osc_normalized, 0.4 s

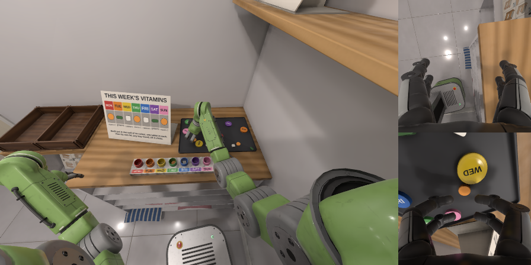R 640 -72 37, 17 22 -96, -78 63 0, 34, tips 18 -25 131, 18 25 131, -18 25 131, -18 -25 131. L 383 503 113, 8 27 -96, 96 -29 0, 126, tips 18 74 147, 18 -74 147, -18 -74 147, -18 74 147. Base. Camera 110 -14 695, 64 -12 -76, -19 -98 0

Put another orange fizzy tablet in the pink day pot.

[0.008, 0.014, -0.134, 0.000, 0.000, 0.000, 0.46, 0.000, 0.000, 0.000, 0.000, 0.000, 0.000, 0.000, 0.000, 0.000, 0.000, 0.000, 0.000, 0.000, 0.000, 0.000, 0.000, 0.000, 0.000, -1.00, 0.000, 0.000, 0.000, 0.000, 0.000, 0.000, 0.000, 0.000, 0.000, 0.000, 0.000, 0.000, 0.000, 0.000, 0.000]
